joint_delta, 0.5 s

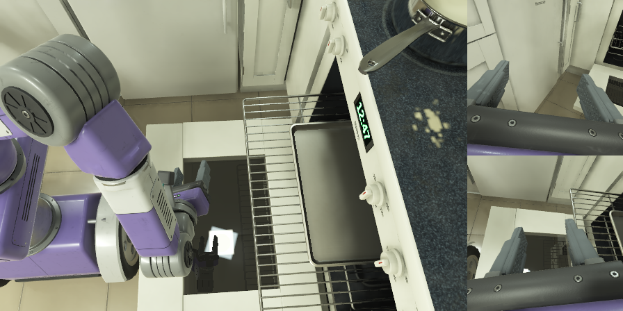R joints 104 34 -22 112 71 84 -12, 8 -539 698, 84 -12 -53, 7 -94 33, 54. L joints 31 41 10 146 105 59 -32, 363 40 760, 50 -85 -17, -86 -47 -19, 94. Torso joints 23. Camera -252 -621 1363, 40 -2 -92, -6 -100 -1

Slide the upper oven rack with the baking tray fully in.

R300455443504391149530446 L500500500500500500500500
